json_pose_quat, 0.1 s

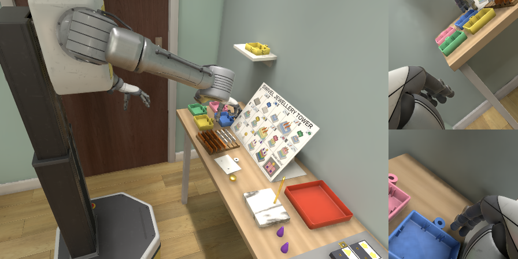R 672 78 845, 0 -1 -100, 100 0 0, 90, tips 10 -2 134, 25 104 135, 6 104 135, -11 43 71. L 246 311 832, 13 5 -99, -99 5 -13, 104, tips 9 10 133, 25 -112 135, 7 -113 135, -11 -113 131. Base. Camera 101 -895 1550, 31 75 -58, 94 -33 6
{"right": {"position": [0.672, 0.078, 0.845], "rotation": [0.001, 0.708, 0.707, -0.004], "gripper": 0.090, "thumb": [0.010, -0.002, 0.134], "index": [0.025, 0.104, 0.135], "middle": [0.006, 0.104, 0.135], "ring": [-0.011, 0.043, 0.071]}, "left": {"position": [0.246, 0.311, 0.832], "rotation": [0.064, -0.689, 0.722, -0.027], "gripper": 0.104, "thumb": [0.009, 0.010, 0.133], "index": [0.025, -0.112, 0.135], "middle": [0.007, -0.113, 0.135], "ring": [-0.011, -0.113, 0.131]}, "base": [0.000, 0.000, 0.000]}

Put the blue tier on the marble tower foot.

{"right": {"position": [0.672, 0.078, 0.828], "rotation": [0.001, 0.708, 0.707, 0.001], "gripper": 0.091, "index": [0.025, 0.105, 0.135], "middle": [0.006, 0.105, 0.135], "ring": [-0.011, 0.043, 0.072]}, "left": {"position": [0.245, 0.311, 0.833]}}
